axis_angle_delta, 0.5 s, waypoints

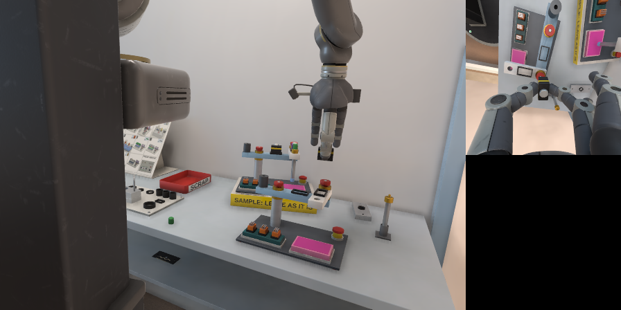R 428 -356 252, 9 -1 -100, 99 -6 9, 13, tips 0 -20 175, 30 94 176, 0 17 178, -30 96 176. Base. Camera -338 -290 385, 95 22 -21, 23 -97 4

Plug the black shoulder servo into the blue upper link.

position: 1.4 5.2 -7.2; rotation: 0.08 0.06 -1.00 9.1; gripper: 0.1; thumb: 0.0 2.0 -0.9; index: 0.0 0.0 0.1; middle: 0.0 -3.1 -1.5; ring: 0.0 0.0 0.0
base: 0.0 0.0 0.0
